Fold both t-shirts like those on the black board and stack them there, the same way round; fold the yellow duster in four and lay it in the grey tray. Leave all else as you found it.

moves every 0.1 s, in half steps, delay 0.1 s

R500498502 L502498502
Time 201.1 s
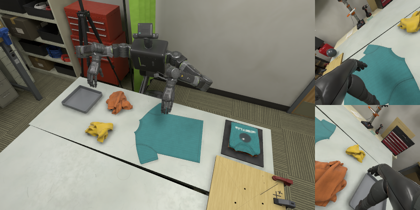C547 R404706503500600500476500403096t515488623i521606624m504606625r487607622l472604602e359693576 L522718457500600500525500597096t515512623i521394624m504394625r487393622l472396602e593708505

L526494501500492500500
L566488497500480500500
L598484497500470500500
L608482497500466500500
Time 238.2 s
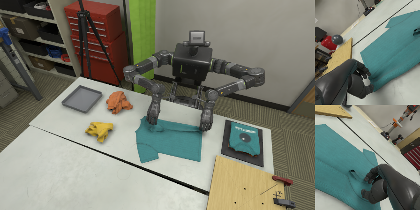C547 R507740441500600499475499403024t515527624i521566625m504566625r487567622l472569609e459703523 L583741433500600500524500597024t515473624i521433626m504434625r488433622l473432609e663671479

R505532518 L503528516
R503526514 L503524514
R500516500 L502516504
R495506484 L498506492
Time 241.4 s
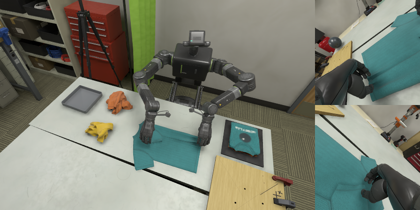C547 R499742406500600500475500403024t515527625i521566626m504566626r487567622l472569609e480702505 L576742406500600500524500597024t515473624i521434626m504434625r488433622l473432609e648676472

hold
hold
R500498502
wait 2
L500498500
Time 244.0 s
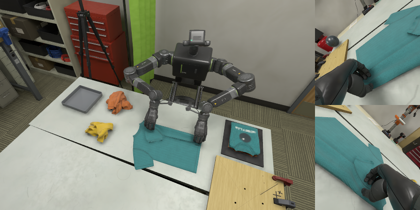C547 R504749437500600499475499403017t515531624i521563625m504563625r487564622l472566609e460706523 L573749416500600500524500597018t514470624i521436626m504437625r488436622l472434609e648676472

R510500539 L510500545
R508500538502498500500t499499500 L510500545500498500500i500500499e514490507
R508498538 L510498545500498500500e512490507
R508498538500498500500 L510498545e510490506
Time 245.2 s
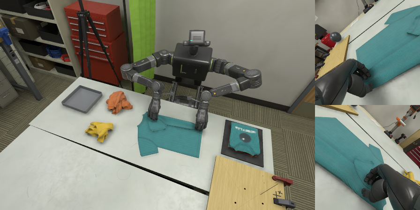C547 R509749459500600499479499402018t515530624i521563625m504563625r487564622l472566609e452707533 L579749441500600499520501598018t515470624i521437625m504436626r488436622l472434609e658672476

R510500539t500502500r500496500l500496500 L510500545502498500500m500501500
R508500536502498500500t501508498i500497500m500498500r500494500l500494500 L510500543500498500500
R508500538 L510500543500496500500
R508498538500496500500t500503499r500497500 L510498545e502494504
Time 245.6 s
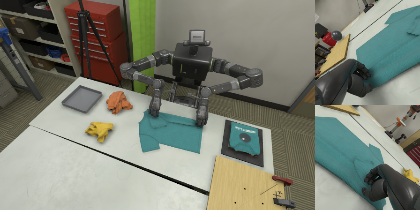C547 R510749466500600500481500402012t516535623i521562625m504562625r487559622l472561609e451707536 L581749449500600499519501598018t515470624i521437625m504437626r488436621l472434609e660672477

R508496536m500499500r500498500l500498500 L508496542i500499500m500501499e502492504
R505490524t499498501 L507490528e498490506
R504480510t500497501 L501482512m500500499
R502476502i500501500r500499500 L502478502
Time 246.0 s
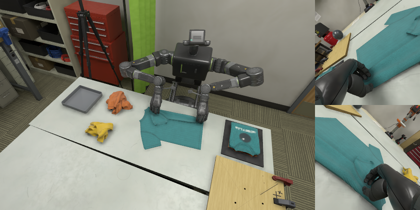C547 R511748472500600499482499402010t515535623i521560625m504561625r487557622l472559609e449706539 L582748455500600499518501598018t515470624i521436625m504438625r488436622l472434609e661670478

R500470494m500499500l501499500 L500470496m500499500
R495472474500502500500t500496500i500503500m500502500r500507500l500507500 L497472480
R489474447 L494474460500502500500
R483476431500504500500l500506500 L493476446500504500500
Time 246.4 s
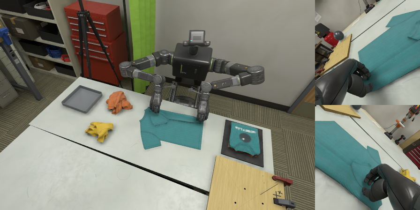C547 R511744468500600499481499402015t515532624i521562625m504561625r487560622l472562609e449705538 L582743453500600500518500598018t515470624i521436625m504437625r488436622l472434609e661668480

R481476429500504500500m500501500 L493476444500504500500e492494500
R483474431500504500500 L493474446500504500500
R483474431498504500500 L491474445500504500500
R483474429498504500500 L491476445500504500500
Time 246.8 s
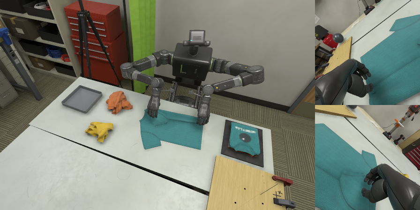C547 R507739454500600500479500402018t515530624i521563625m504563625r487564622l472565609e453703532 L580739442500600500521500598018t515470624i521436625m504437625r488436622l472434609e661667480

R483476429498504502500 L493476444498504500500
R483474429500504502500 L493474444498504500500
R485476435500504500500 L492476450498504500500e482500493
R490482457 L496484468e486498495
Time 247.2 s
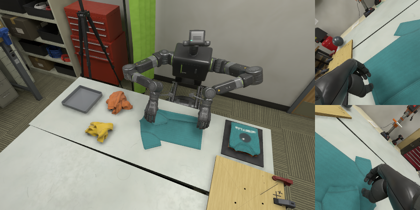C547 R503735440500600501476501403018t515530624i521563625m504563625r487564622l472565609e458701525 L578735430500600500524500597018t515470624i521436625m504437625r488436622l472434609e658668478

R495492484498502500500 L499492488
hold
hold
hold
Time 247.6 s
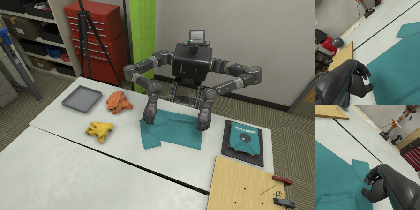C547 R502733436500600500475500403018t515530624i521563625m504563625r487564622l472565609e460700522 L577733427500600500524500597018t515470624i521436625m504437625r488436622l472434609e657667478

R495508476 L499508482
R490516449 L496516464
R487522431 L494522452
R485522431 L496520452
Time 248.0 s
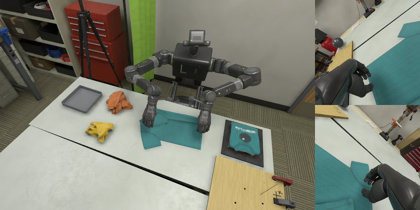C547 R501736430500600500475500403018t515530624i521563625m504563625r487564622l472565609e462701520 L577736423501600500524500597018t515470624i521436625m504437625r488436622l472434609e655669477

R485520431 L496520454
R487518433 L496518456e475516487
R487518433 L494520456
R485520433 L496520454
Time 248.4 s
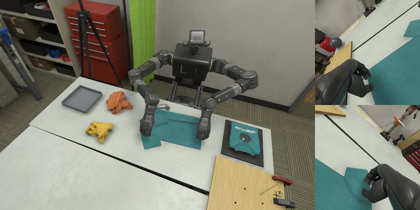C547 R498740416500600501475501403018t515530624i521563625m504563625r487564622l472565609e470702512 L576740413500600500524500597018t515470624i521436625m504437625r488436622l472434609e651673474

R485520431 L496522454
R487520435 L496520456
R492516458 L497516472
R497514482 L499514488
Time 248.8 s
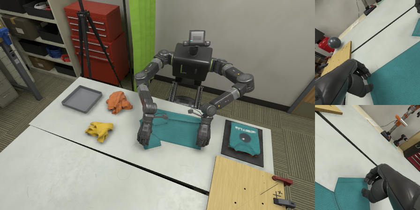C547 R495745403500600501475501403018t515530624i521563625m504563625r487564622l472565609e481703505 L575745404501600500524500597018t515470624i521436625m504437625r488436622l472434609e646677471

R498510498 L498512500
R498510500 L498512502
R500514500 L500514500
R500514500 L500512498
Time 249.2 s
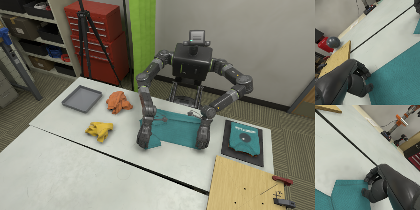C547 R494748401500600500475500403018t515530624i521563625m504563625r487564622l472565609e484704503 L574748403500600500524500597018t515470624i521436625m504437625r488436622l472434609e645679470

R500512500 L500514498
R500510500 L500512500
hold
Rt500500501
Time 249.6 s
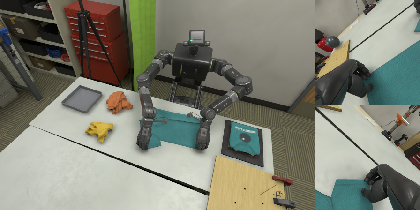C547 R494750401500600500475500403018t515530624i521563625m504563625r487564622l472565609e485705503 L574750403500600499524501597018t514470624i521436625m504437625r488436622l472434609e645681470

Ri500500501 Lt501500500
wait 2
R502504504t500505500i500496500m500496500r500495500l500495500 L500502504t501496500i500504500m500504500r500505500l500506500
R502504508i500494500 L502502508e498498500
R502504510t500506500i500494500m500495500r500494500l500495500 L502502510t500496500i500504500m500504500r500505500l500506500e498496500
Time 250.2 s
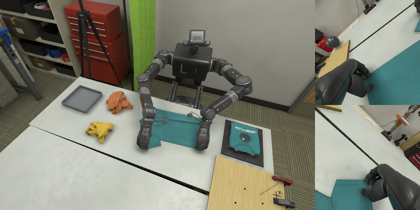C547 R494750401500600500475500403016t515531625i521562626m504562625r487563622l472564609e485705502 L574750403500600499524500597017t515469624i521437625m504437625r488437622l472436610e644681470

R502504510t500505500i500494500m500495500r500494500l500495500 L504502510t500496500i500504500m500504500r500505500l500506500
R502504510t500505500i500494500m500495500r500494500l500495500 L502502508i500504500m500504500r500505500l500506500
R500504510t500505500i500494500m500495500r500494500l500495500 L504502508t500497500i500504500m500504500r500505500l500506500
R500504508t500506500i500494499m500495500r500494500l500495500 Lt500497500i500504500m500504500r500505500l500506500
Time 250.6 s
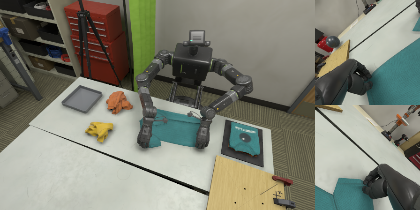C547 R495750402500600499475499403002t515538625i521554626m504556625r487555622l472557609e484705503 L575750404500600499524501597006t515463624i521442625m504443625r488444622l472444610e645680470

Rt500506499i500494498m500495500r500494500l500495500 Lt500497500i500504500m500504500r500505500l500505500
Rt500506499m500495500l501495500 Lt500497500i500505500m500504500r500505500
Rt500506499i500498499m500497500 Lt500496500i500505500m500504500r500505500
Rt502513495i499494497m500498498 Lt500495500i500506499m500505500
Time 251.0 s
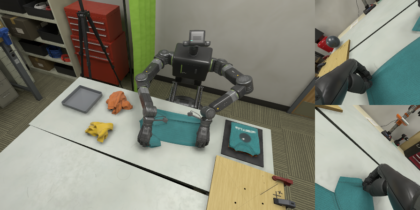C547 R495750403500600500475500403000t514541625i521549625m504550626r487548622l472551609e483706504 L575750404500600499524501597000t515461624i521446626m504447625r487450622l472450610e645680470

Rt503524489i498486494m501495496l500499500 Lt500494500i500506498m500505500
Rt505532483i498482492m501492495 Lt501492498i499506498m500502499
Lt502480492i498513495m501505497
Rt506528485 Lt504469485i497518492m501509495
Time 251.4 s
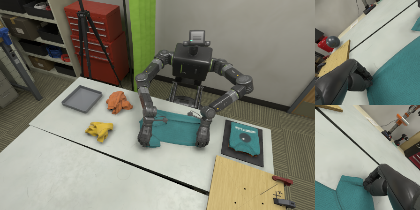C547 R495750403500600500475500403000t512546623i520550625m504550625r487547622l472549609e483706504 L575750404500600499524501597000t514461626i522448626m504450626r487453622l472451610e645680470

Lt505466483i498520491m501510495
hold
R500500504
R500490508498500502500 L502500504
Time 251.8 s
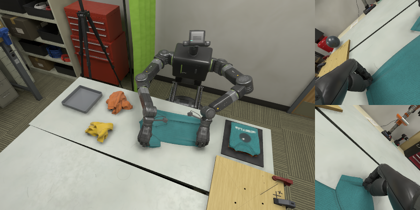C547 R495750403500600500475500403000t512546623i520549625m503550625r487547622l472549609e483706504 L575750405500600499524501597000t514457624i521451625m504449626r487453622l472451610e645680470

R501474512496500502500 L502494506496500502500
R501460514494500502500 L502488506494500502500
R503452514494500502500 L502482506492500502500
R503452514492500502500 L502480506494500502500
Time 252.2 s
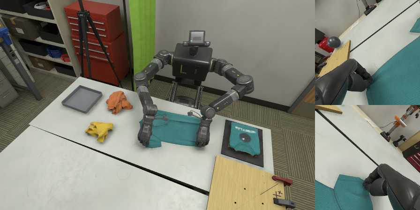C547 R495747404499600497475497403000t512547623i520549625m503551625r487547622l472549609e480704505 L575749405499600497524503597000t513457624i521451625m504449626r487453622l472451610e647679471

R503456516492500502500 L502482506494500502500
R505462520494500502500 L502484506494500502500
R507468526494500502500t504512495i500492497m501496498r500504500l500502500 L502486510492500502500
R509472530492500502500i500493497l500504500 L503488512492502502500
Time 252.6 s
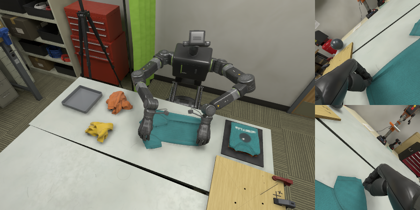C547 R496738406498600492475492403000t512547623i520549625m503551625r487547622l472549609e475701508 L575746405498600493524507597000t513456624i521451625m504449626r487453622l472451610e648678472

R506472532492500502500t504510496i499494497 L503490512492500504500
R506472532492500502500t502507497i499496498m500498499 L504490510492500504500
R506472532494500502500t502503498i500498499m500499499 L502490510492500502500
R508472532494500502500t502501499i501498500m500499500 L502490510492500502500t506474486e506492504
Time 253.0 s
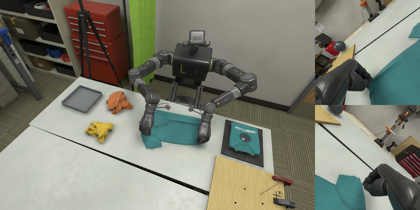C547 R497733412496599487475486404000t513545623i521551625m504551625r487551622l472553609e470700513 L575744407496599487524513596000t512453623i521451625m504449627r487453622l472451610e651677473

R508472532492500502500m500499500 L504488510492500502500
R509472530492500502500t501502499 L503488512492500502500
R507472530492500502500 L503488512492500502500
R505480522t501502499i500499499
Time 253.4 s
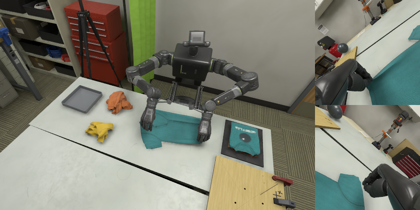C547 R499728418495598481475481405000t513543623i522551626m504551626r487551622l472553609e465699517 L576742409495598482524519595000t512453623i521451625m504449627r487453622l472451610e653675474

hold
Rt501503499
hold
hold
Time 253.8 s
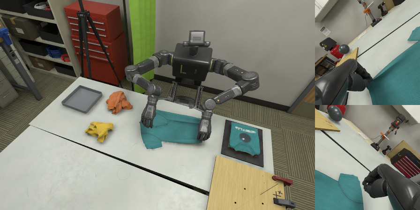C547 R499726420494598479475479405000t513543623i523551625m504551626r487551622l472553609e463698518 L576741409495598480524521595000t512453623i521451625m504449627r487453622l472451610e654675474

R500506494504500498500t501502499i500499500
R501516484508500496500t501495500i500505501m500505500r500506500l499505500
R501524476512500497500t500485501i501513501m500512500r500513501l499512500
R501526474512498497500t500479501i501518501m499516501r500516500l500514500
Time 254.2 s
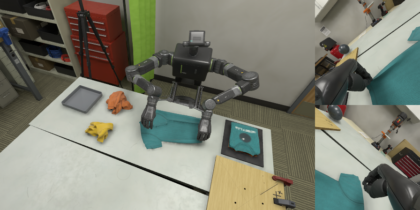C547 R499727419496598482475482405000t514543623i523552626m504551625r487552622l472554609e465699517 L576741409495598480524521595000t512453623i521451625m504449627r487453622l472451610e654675474

R501524476512500499500i499513500m500511500r501510499l501514500
R501524478510500498500i498509499m500509499r500508499
R501524478510500498500t501497500m501505499l500505500
R499524478512500497500t501500500
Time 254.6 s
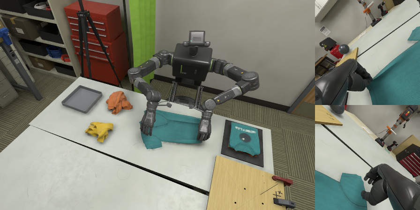C547 R499732414497600491475490404030t514523624i522569626m503567625r488567621l472571609e470699512 L576741409495598480524521595000t512453623i521451625m504449627r487453622l472451610e654675474

R499524476512500497500l500501500
R501522476510500496500t501501501i500499500
R501522480506500498500
R499520486
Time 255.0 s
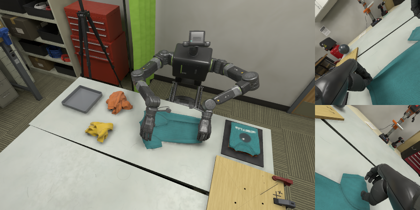C547 R499738409500600499475499403033t515523624i521571625m504570625r487570622l472572609e476700507 L576741409495598480524521595000t512453623i521451625m504449627r487453622l472451610e654675474

R499522488
R499522488
R499522488
R498520490
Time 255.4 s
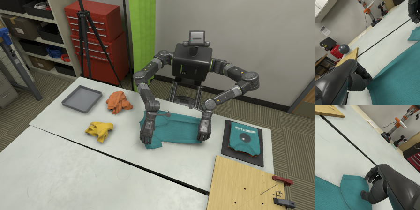C547 R499743406500600500475500403032t515523625i521570625m504570625r487571622l472572609e480702505 L576741409495598480524521595000t512453623i521451625m504449627r487453622l472451610e654675474

R500520494
R502516498
R500516502
R500514502
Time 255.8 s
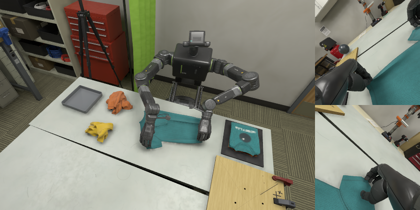C547 R499747404500600500475500403032t515523625i521570625m504570625r487571622l472572609e482704504 L576741409495598480524521595000t512453623i521451625m504449627r487453622l472451610e654675474

R498516504
R500514502
hold
hold
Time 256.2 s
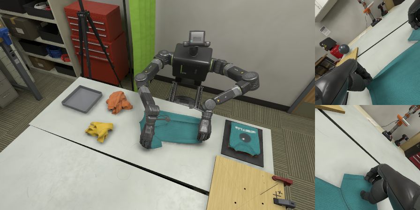C547 R499750404500600500475500403032t515523625i521570625m504570625r487571622l472572609e482705504 L576741409495598480524521595000t512453623i521451625m504449627r487453622l472451610e654675474

Ri499500500
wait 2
R500504506t500505499i500496500m500497500r500496500l500496500
R500504508t500506500i500495500m500496500r500495500l500495500
R502502510i500495500m500496500r500495500l500495500
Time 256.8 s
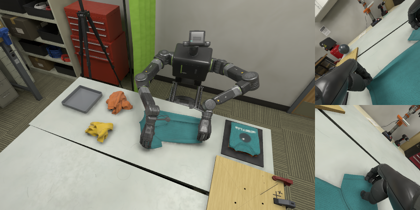C547 R499750404500600500475500403031t515524625i521569625m504570625r487570622l472572609e482706504 L576742409495598480524521595000t512453623i521451625m504449627r487453622l472451610e654675474

R502502510t500504500i500495500m500496500r500495500l500494500
R502504510t500505500i500495500m500496500r500495500l500494500
R502504510i500495500m500496500r500495500l500494500
R501502512t500504500i500495500m500496500r500495500l500494500
